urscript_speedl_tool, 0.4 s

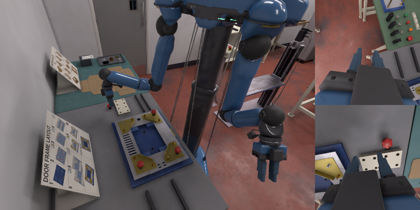R -308 750 909, 0 100 -1, -40 1 91, 50. L 412 576 295, -1 81 -58, -100 0 1, 30. Base. Camera 861, 2 64 77, 100 -3 0

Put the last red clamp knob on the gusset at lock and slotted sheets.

speedl(in_tool([0.011, 0.150, 0.078, 0.00, 0.00, 0.00]), a=5) # right
rq_move(119) # right
speedl(in_tool([0.000, 0.000, 0.000, 0.00, 0.00, 0.00]), a=5) # left
rq_move(172) # left
set_base([0.000, 0.000, 0.000])
